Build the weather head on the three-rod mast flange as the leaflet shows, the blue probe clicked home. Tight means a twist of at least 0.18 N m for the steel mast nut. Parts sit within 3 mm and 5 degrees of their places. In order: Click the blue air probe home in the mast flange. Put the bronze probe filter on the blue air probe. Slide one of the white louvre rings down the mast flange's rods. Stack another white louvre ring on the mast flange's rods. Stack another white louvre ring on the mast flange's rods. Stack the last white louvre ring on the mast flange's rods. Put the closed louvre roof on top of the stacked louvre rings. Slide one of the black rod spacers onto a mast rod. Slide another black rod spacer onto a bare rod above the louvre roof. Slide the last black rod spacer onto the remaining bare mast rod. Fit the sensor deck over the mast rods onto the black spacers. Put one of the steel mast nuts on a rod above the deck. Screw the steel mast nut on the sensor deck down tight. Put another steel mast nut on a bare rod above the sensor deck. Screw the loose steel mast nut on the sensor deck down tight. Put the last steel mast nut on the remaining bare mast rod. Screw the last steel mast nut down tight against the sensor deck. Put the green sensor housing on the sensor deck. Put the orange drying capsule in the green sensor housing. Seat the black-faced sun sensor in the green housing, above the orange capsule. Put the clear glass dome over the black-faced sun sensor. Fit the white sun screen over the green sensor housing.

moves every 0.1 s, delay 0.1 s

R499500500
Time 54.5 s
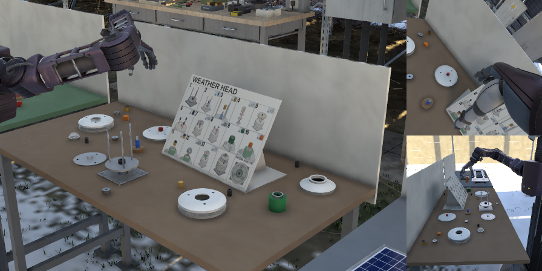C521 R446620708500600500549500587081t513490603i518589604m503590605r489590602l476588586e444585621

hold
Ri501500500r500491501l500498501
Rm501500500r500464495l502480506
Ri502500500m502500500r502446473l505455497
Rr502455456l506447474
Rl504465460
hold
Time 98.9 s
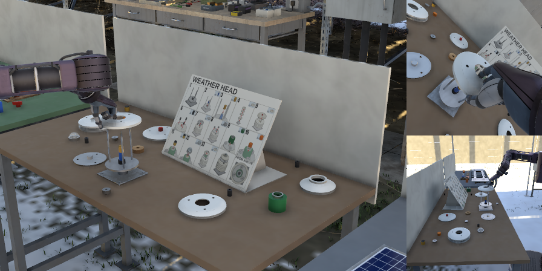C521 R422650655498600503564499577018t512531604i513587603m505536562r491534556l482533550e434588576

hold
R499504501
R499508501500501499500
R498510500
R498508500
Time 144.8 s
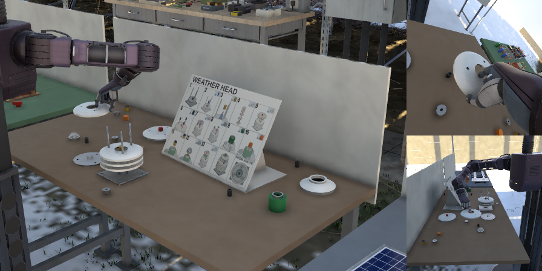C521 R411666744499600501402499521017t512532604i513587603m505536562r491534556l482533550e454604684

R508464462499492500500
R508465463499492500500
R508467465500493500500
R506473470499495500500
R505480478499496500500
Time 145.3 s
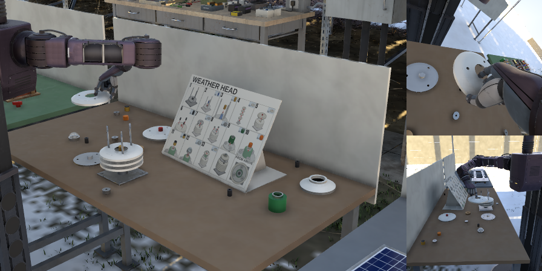C521 R416648725499600501400499508017t512532604i513587603m505536562r491534556l482533550e457596665

R503485485499497500500
R502489489499497500500
R501494494
hold
hold
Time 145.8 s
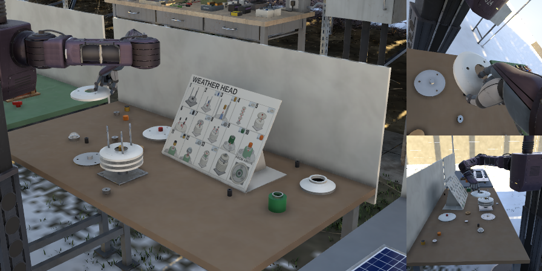C521 R418642718500600500400500504017t512532604i513587603m505536562r491534556l482533550e457594657

hold
hold
hold
R498500501
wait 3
B499497497
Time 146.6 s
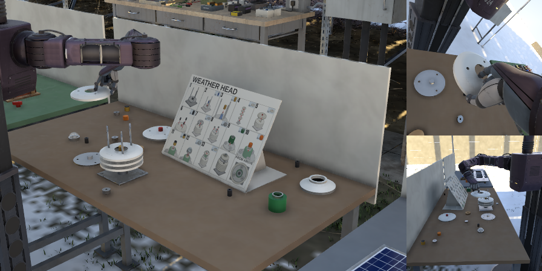C521 R418642719499600500400499504017t512532604i513587603m505536562r491534556l482533550e457594658

B495487488
B489475475
B483464463
B479456455
B478452452
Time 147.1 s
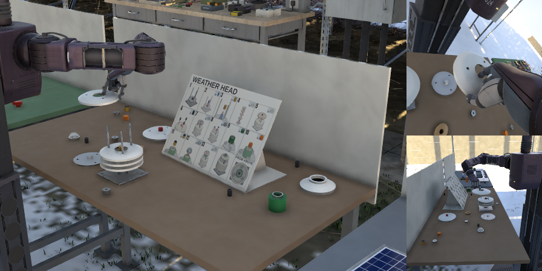C521 R427642705500600499401500511017t512533604i513587603m505536562r491534556l482533550e462594640

B478453453
B481458457
R497499503500500500500 B485466465
B490478477
B495490490
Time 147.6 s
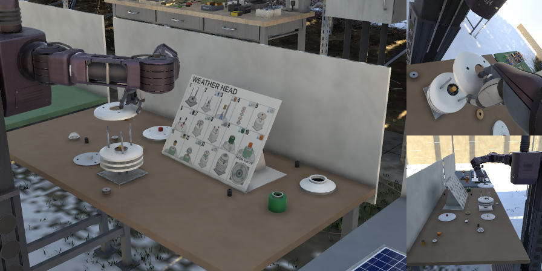C521 R447642664499600501404499528017t512532604i513587603m505536562r491534556l482533550e470594599

hold
hold
hold
hold
hold
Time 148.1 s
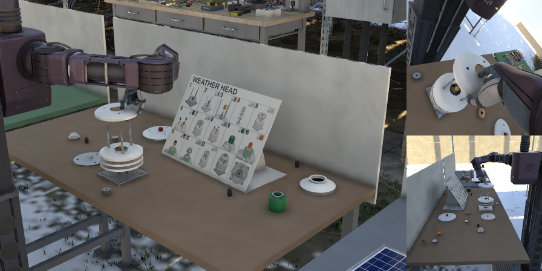C521 R448642664499600500404499529017t512533604i513587603m505536562r491534556l482533550e470594594

hold
hold
hold
hold
hold
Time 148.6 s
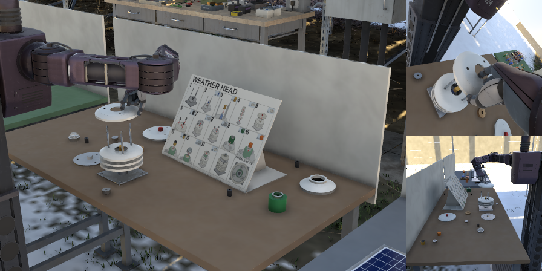C521 R448642663499600500404499529017t512533604i513587603m505536562r491534556l482533550e470594594

R499508500498502500500
R500515499496503499500
R500517500496503499500
R499515500
R499509500
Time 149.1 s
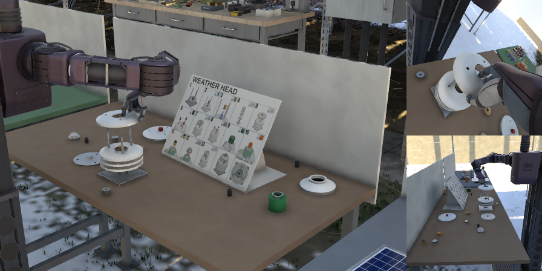C521 R448648662500600496405501532017t512533604i513587603m505536562r491534556l482533550e470596595

hold
hold
hold
R499503500
R499507500
R499510500
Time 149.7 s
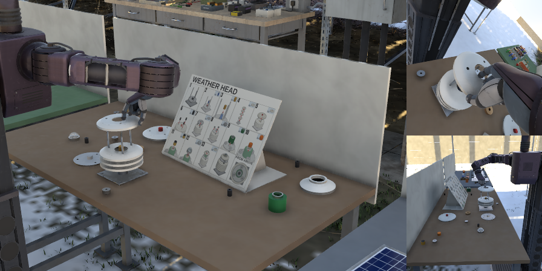C521 R448651662500600496405501532017t512533604i513587603m505536562r491534556l482533550e470597595

R498509501
R498505501
hold
hold
hold
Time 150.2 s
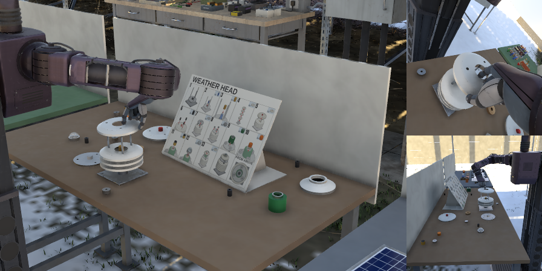C521 R448654662500600496405501532017t512532604i513587603m505536562r491534556l482533550e470598595

R499507500
R500514500
R500520500
R499522501
R499524500
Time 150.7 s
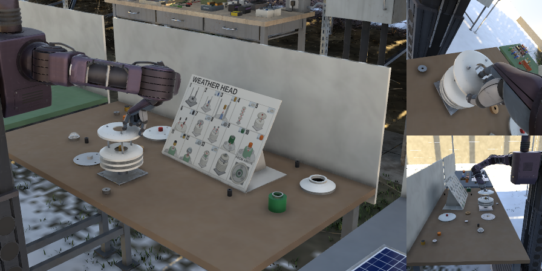C521 R448659662500600496405501532016t512533604i513587603m505536562r491534556l482533550e470600596

R499528500t500504499
R498534500
R501502504500500500500
R501501503
Rt500504499
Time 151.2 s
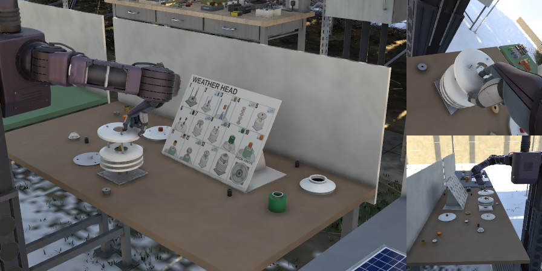C521 R449660663500600497405501532013t514537602i513588603m505536562r491534556l482533550e470600596

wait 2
R501503501
R501502501
R500501501
R500500501
R500500500
R500499501499500499500
R500498501499500497500
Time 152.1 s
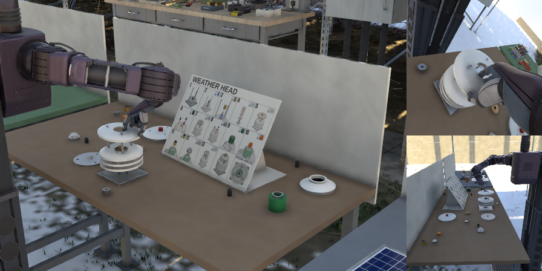C521 R449660662500600497405501532013t513537602i513588603m505536562r491534556l482533550e470600596

R500496501498500495500t500504499
R500495501498500495500
R500496501498500496500t500503499
hold
hold
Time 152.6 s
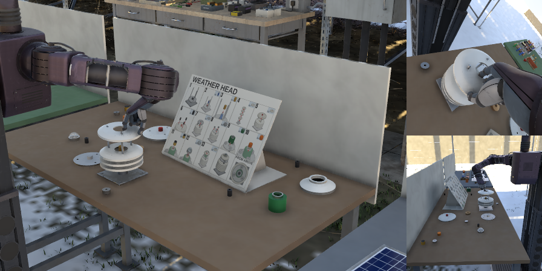C521 R449659663508599494406509532012t513537602i513587603m505536562r491534556l482533550e471599597

hold
R500498501499500498500
R500497501497500496500
R499496501496500495500
R499496501496500496500
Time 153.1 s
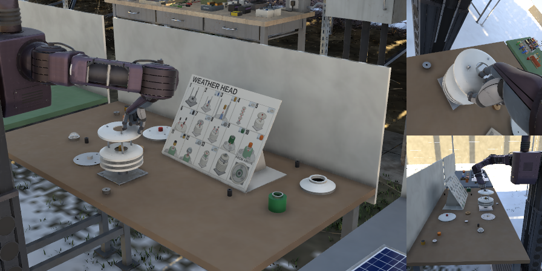C521 R449658663511599491406514531012t513537602i513587603m505536562r491534556l482533550e471599598

hold
R500499501499500499500
hold
hold
R500498501498500499500
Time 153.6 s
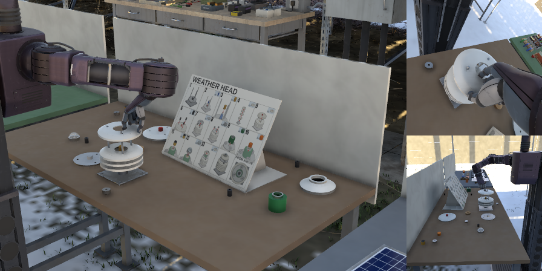C521 R448657663514598488406517531010t513538602i513586604m505536562r491534556l482533550e472598600

R500498501497500498500
R499498502496500497500e502495508
R499497501496500497500
hold
hold
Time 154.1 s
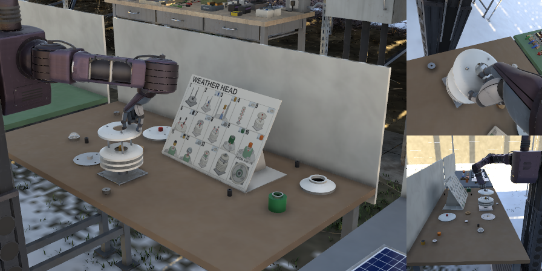C521 R448656663518597483407523529008t513539601i513584604m505536562r491534556l482533550e472597603

R500498501497500499500
R499498502495500497500t500502499
R499498502e502494506
hold
hold
